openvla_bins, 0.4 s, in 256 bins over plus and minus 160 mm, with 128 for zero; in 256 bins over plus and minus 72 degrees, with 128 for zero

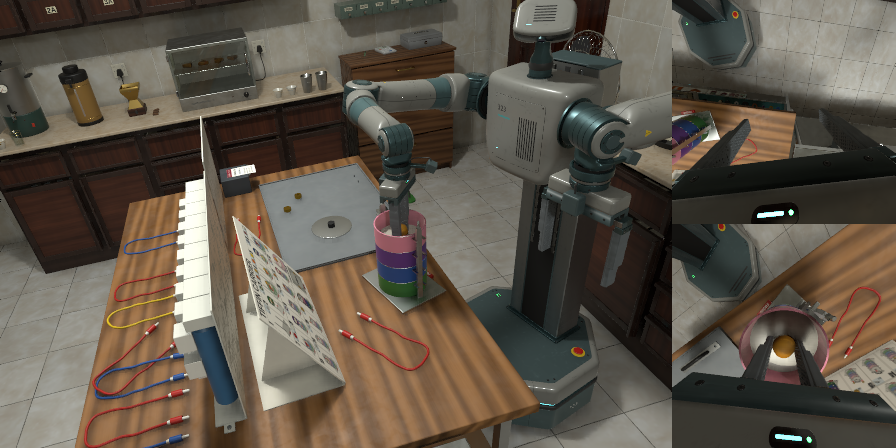R 170 19 1303, 11 84 53, -46 52 -72, 40. L 454 69 939, 11 84 54, 49 42 -76, 128. Base. Camera 915, -11 -84 -53

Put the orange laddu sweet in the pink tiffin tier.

128 128 128 128 128 128 100 128 128 128 128 128 128 255 128 128 128
